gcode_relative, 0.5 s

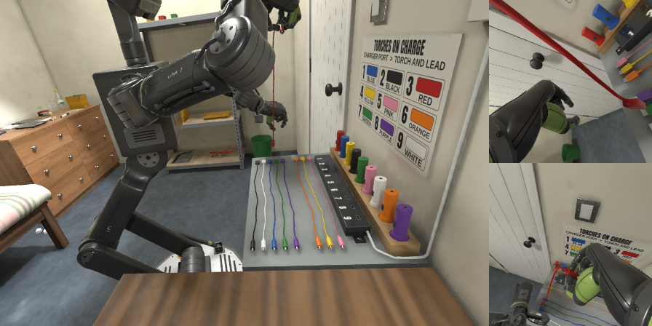R 445 -122 1255, 13 49 -86, 96 -26 0, 2, tips 18 34 107, 19 56 108, 6 45 64, -10 43 57, -22 42 51. L 480 97 913, 18 47 -87, -98 3 -18, 11, tips 15 -28 125, 15 -65 125, 6 -43 74, -10 -40 66, -22 -39 59. Base. Camera 210 -845 1241, 11 89 -44, 98 -17 -11

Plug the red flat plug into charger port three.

T1 G91 G1 X0.0 Y0.0 Z0.0 A0.0 B0.0 C0.0 S0.0
T2 G91 G1 X0.0 Y0.0 Z0.0 A0.0 B0.0 C0.0 S10.8
